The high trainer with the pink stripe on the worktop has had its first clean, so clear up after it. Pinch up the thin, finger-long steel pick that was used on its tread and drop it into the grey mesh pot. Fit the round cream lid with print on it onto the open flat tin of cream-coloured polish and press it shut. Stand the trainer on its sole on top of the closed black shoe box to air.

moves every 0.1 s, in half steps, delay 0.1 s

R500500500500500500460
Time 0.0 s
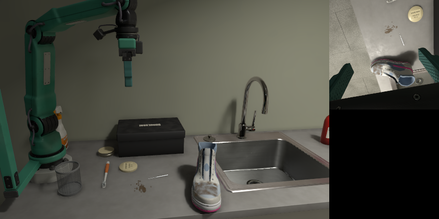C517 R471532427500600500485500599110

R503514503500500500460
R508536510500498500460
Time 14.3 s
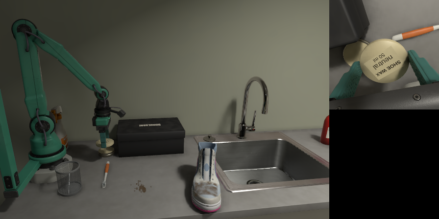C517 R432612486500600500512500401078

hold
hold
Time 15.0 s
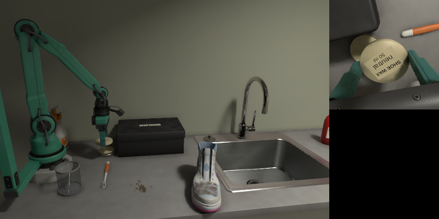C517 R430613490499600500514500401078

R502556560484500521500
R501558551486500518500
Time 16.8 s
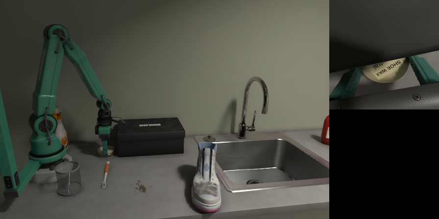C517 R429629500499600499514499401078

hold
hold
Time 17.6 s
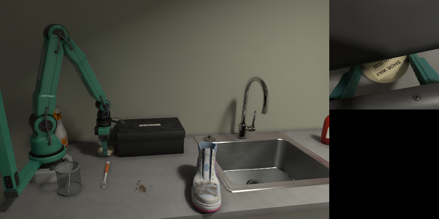C517 R429629500500600500514500401078

hold
hold
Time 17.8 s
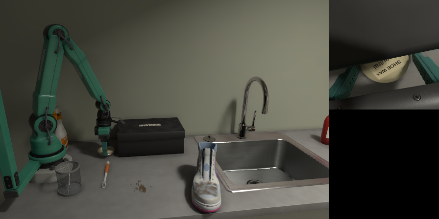C517 R429629500500600500514500401090

hold
R500492500
R500480500
R501472498
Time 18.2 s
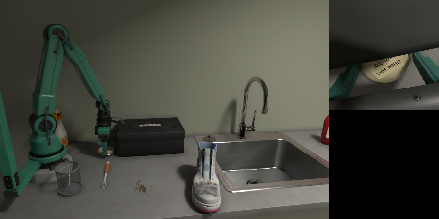C517 R429629500500600500514500401090

R499478497
R499486497499500502460
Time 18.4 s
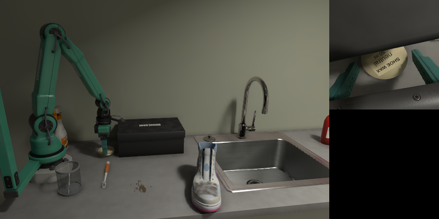C517 R429626500500600500514500401090

R499496497499500502460
R501502498499500502460
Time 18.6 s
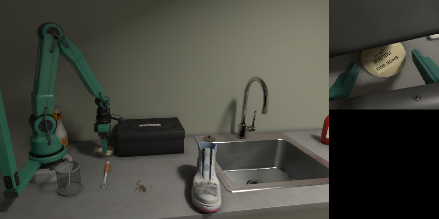C517 R428625499499600500514500401079

R500506500500500500475
R500512500
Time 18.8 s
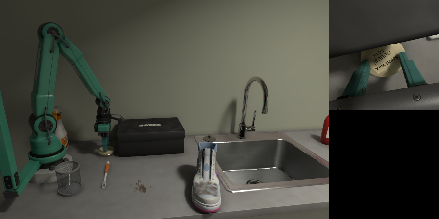C517 R428626499499600499514499401050

R500516500
R500518500
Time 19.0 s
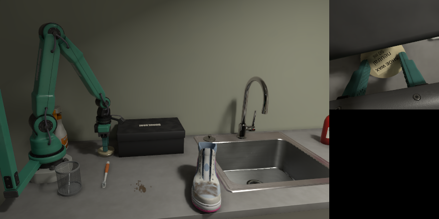C517 R429626499499600499514500401050

R498520499
R498520499
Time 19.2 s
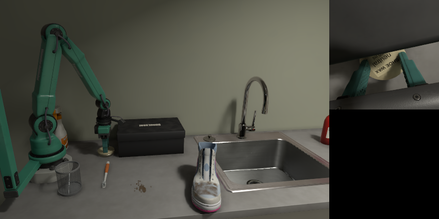C517 R429628499499600499514500401050

R496526498
R497528497
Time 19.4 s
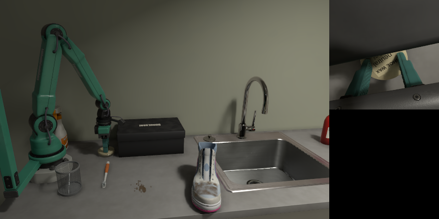C517 R429628499500600500514500401043

hold
R497528497
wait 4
R496514498
R498496499
R498472499499508502500
R498444499500518500500
